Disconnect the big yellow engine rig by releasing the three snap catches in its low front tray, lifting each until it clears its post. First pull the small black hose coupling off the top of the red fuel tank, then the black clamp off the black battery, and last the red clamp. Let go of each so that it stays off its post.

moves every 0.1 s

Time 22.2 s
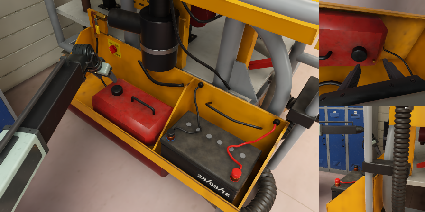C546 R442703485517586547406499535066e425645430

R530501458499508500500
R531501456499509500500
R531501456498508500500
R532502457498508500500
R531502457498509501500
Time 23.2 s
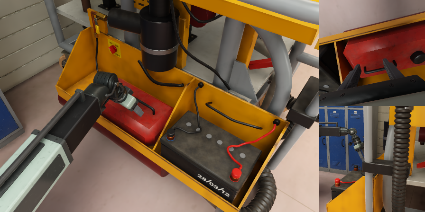C546 R476705437528589536422499563066e447645391

R530503456497508501500
R530502456497508502500
R530502457497507502500
R531503458497506502500
R531503462497506502500
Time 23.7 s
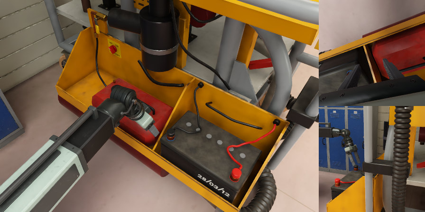C546 R494706413528592528431499572066e460645374

R532503466498505502500
R530502477498504501500
R527502488498503501500
R524502498498502501500
R520501505
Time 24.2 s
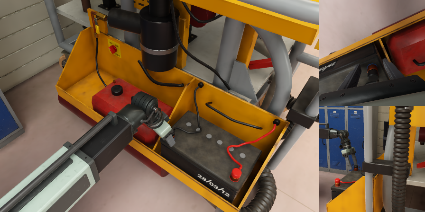C546 R509707405527593523435500576066e475645369

R516501508499500500500
R513501509
R507500506500500500500
hold
hold
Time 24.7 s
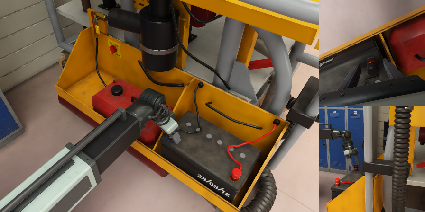C546 R513707408527594523435500576066e480645373

hold
R498500500500501500460
R497500500500500500460
R498500500500500500460
hold
R500500500500500500460
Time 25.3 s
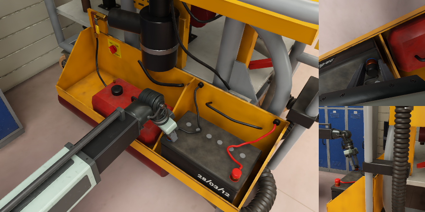C546 R512707408527594522436500577031e480645373

R499500501500500500469
hold
hold
hold
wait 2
R499498501
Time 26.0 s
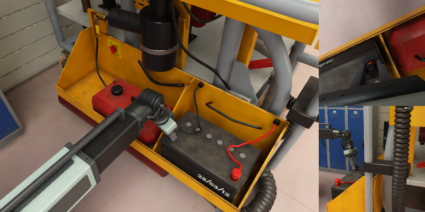C546 R512707408527594522436500577031e480645373

R499491501e500491500
R500483500e500483500
R500478500e500479499
R500479500e500479499
R500485500e500485499
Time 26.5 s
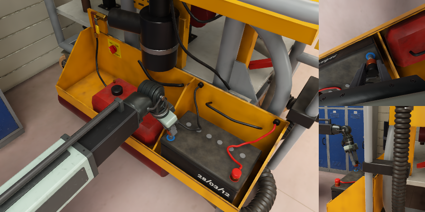C546 R512698408527594522436500577031e480636373

hold
hold
R500500500
hold
hold
R506499496500496500500
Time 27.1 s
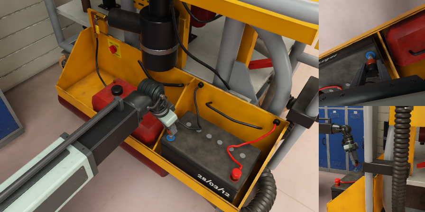C546 R513698408526594522435500576031e480635373

R514499491500491500500
R521499486501487500500
R526500483501485500500
R527500483500485500500
R523500485500487499500
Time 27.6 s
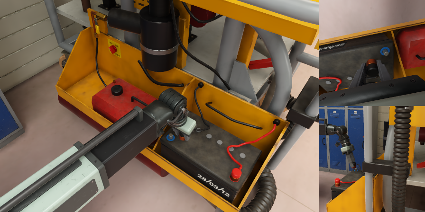C546 R525698400520594528418500557031e493635364

R517499489500490499500
R511499493500493500500
R506499496
hold
hold
hold
